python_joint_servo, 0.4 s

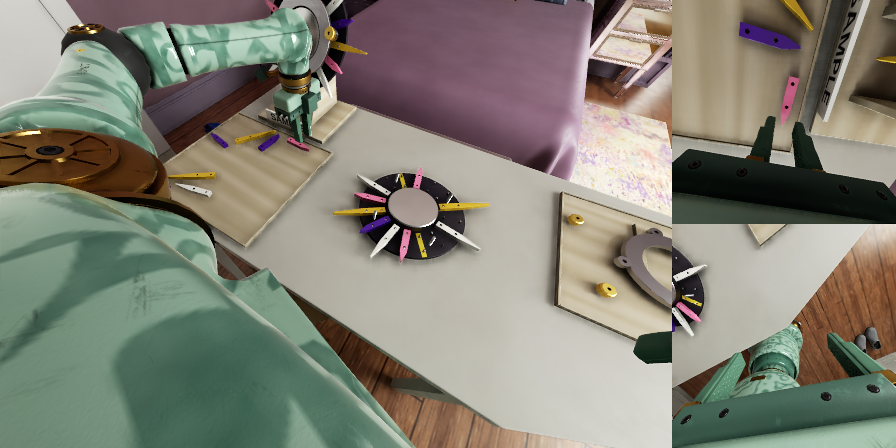R joints 122 43 -74 129 -110 129 -136, 384 -155 256, 0 0 -100, 0 -100 0, 110. L joints 84 80 -73 93 118 -103 -33, 489 510 57, -1 0 -100, 98 22 -1, 24. Torso joints 173. Base. Head 48 57. Camera 192 52 455, 36 40 -84, 74 -67 0
right.servo_j([2.129, 0.747, -1.284, 2.250, -1.928, 2.257, -2.371])
right.gripper.move(0.110)
left.servo_j([1.470, 1.393, -1.266, 1.617, 2.067, -1.803, -0.571])
left.gripper.move(0.024)
torso.move(0.173)
base.move(0.000, 0.000, 0.000)
head.move(0.835, 0.996)

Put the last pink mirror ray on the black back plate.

left.servo_j([1.425, 1.389, -1.275, 1.582, 2.026, -1.730, -0.634])
